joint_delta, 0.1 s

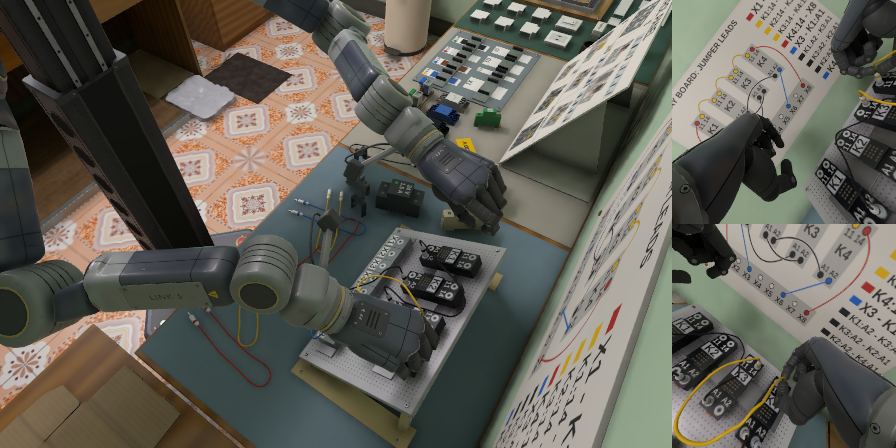R joints 28 52 -65 72 31 -44 26, 674 -86 138, 28 19 -94, 92 22 31, 0, tips 17 34 107, 20 48 103, 6 44 70, -10 41 62, -21 40 56. L joints 36 51 -75 83 1 -35 33, 678 109 187, 63 3 -78, -72 40 -56, 10, tips 18 -30 106, 18 -65 108, 6 -44 74, -10 -40 66, -21 -39 59. Torso joints 613. Base. Camera 746 -315 734, -37 46 -80, 82 58 -5

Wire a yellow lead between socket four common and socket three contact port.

R490494497465501523492501t502510497i500496501m500500499r500500499l500500500 L496503501494503502500501t500500501i500500500m500500499r500500500l501500500 T499
